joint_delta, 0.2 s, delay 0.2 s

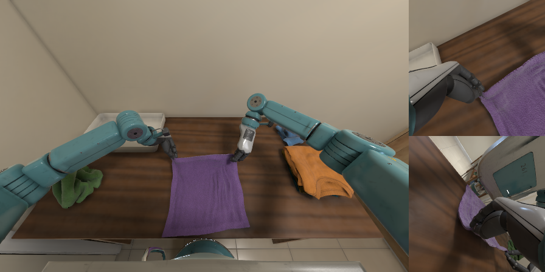R joints 72 25 -73 65 111 -101 -130, 452 -128 876, -4 30 -95, -96 25 11, 0, tips 12 47 122, 22 51 124, 3 56 125. L joints 56 42 -59 110 57 -77 67, 456 126 876, -36 -34 -87, -92 0 39, 0, tips 14 -45 122, 22 -52 125, 4 -49 123. Torso joints 300. Base. Head 0 49. Camera 149 0 1353, 66 0 -75, 0 -100 0

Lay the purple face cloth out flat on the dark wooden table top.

R500457492399476491431500t508528484i497481489m502488494 L520447494365560488433500t506470483i497523487m501507496 E501500
